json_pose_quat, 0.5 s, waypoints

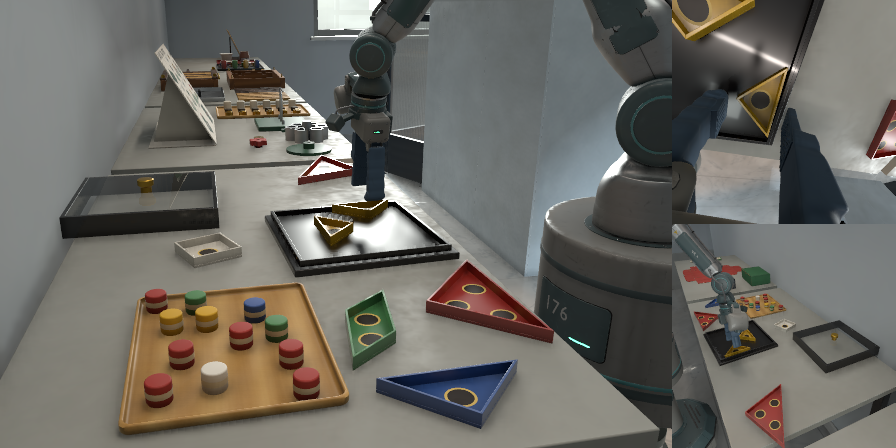R 333 -395 71, -2 -20 -98, -11 -97 20, 66. Base. Camera 854 653 394, -38 -86 -33, -91 41 0
{"arm": {"position": [0.333, -0.395, 0.071], "rotation": [0.103, 0.993, -0.057, -0.004], "gripper": 0.066}, "base": [0.000, 0.000, 0.000]}

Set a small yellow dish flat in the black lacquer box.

{"arm": {"position": [0.335, -0.393, 0.039]}}
